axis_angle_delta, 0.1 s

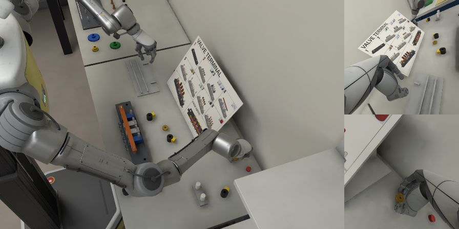R 791 -255 16, 0 0 -100, 97 26 0, 35, tips 14 25 134, 25 76 135, 7 77 135, -11 44 72. L 564 298 143, 0 0 -100, -77 64 0, 15, tips 15 -29 134, 17 -73 136, 7 -47 80, -11 -43 71. Base. Camera 290 -798 1221, 21 56 -80, 95 -32 2

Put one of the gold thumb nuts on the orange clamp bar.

right position: 0.0 0.0 0.0; rotation: -0.25 -0.97 -0.06 0.1; gripper: 3.1; thumb: 0.1 0.3 0.0; index: 0.0 -0.3 0.0; middle: 0.0 -0.3 0.0; ring: 0.0 0.0 0.0
left position: 0.0 0.0 0.0; rotation: 0.67 0.74 0.02 0.1; gripper: 1.5; thumb: 0.0 0.0 0.0; index: 0.0 0.0 0.0; middle: 0.0 0.0 0.0; ring: 0.0 0.0 0.0
